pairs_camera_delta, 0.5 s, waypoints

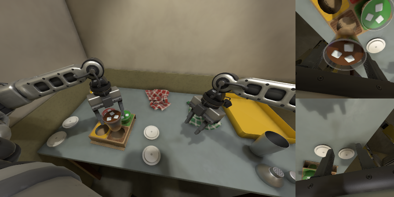R 190 117 434, -28 81 52, 43 59 -68, 48. L -151 79 439, 11 85 52, 84 -36 41, 80. Base. Camera 531, 0 -75 -66

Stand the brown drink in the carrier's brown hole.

R: position x=+0 y=+0 z=+0 rotation rx=-0.1 ry=+0.0 rz=+0.0 | L: position x=-1 y=+37 z=+33 rotation rx=+0.1 ry=+0.0 rz=+0.0 grip=-4 | base forward=+0 left=+0 turn_left=+0.0
